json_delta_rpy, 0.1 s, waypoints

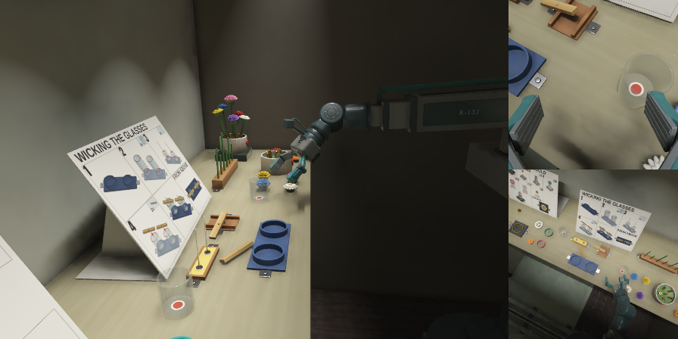R 716 62 93, 64 41 -66, 54 -84 0, 96. Base. Camera 631 950 408, 17 -93 -31, -99 -17 -4

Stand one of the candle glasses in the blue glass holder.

{"arm": {"position": {"x": 0.1, "y": -0.1, "z": -0.1}, "rotation": {"roll": 0.1, "pitch": 0.1, "yaw": -0.2}}, "base": {"forward": 0.0, "left": -0.2, "turn_left": 0.0}}
